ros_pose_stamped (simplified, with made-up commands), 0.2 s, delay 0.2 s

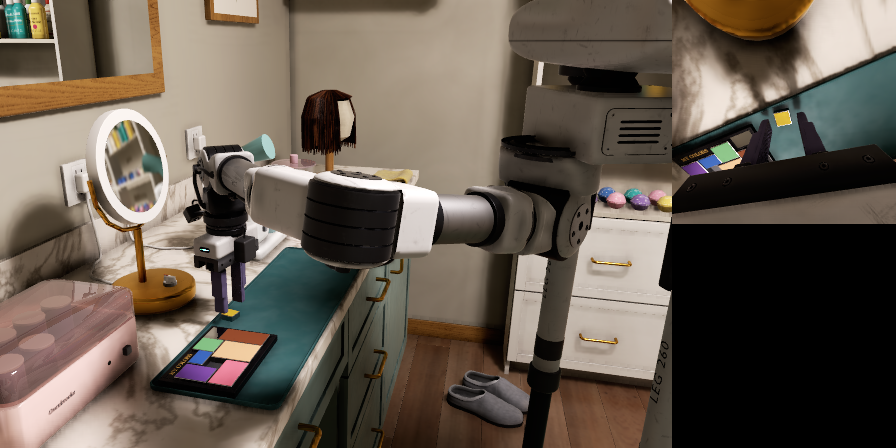R 694 -137 37, 0 -1 -100, -53 -85 0, 37. Camera 612 737 444, -10 -95 -30, -99 10 1
pose: {position: {x: 0.6941, y: -0.1366, z: 0.0368}, orientation: {x: 0.962, y: -0.274, z: 0.002, w: 0.002}}
gripper: {position: 0.0365}

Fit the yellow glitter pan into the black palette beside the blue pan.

pose: {position: {x: 0.6945, y: -0.1347, z: 0.0263}, orientation: {x: 0.961, y: -0.276, z: 0.002, w: 0.002}}
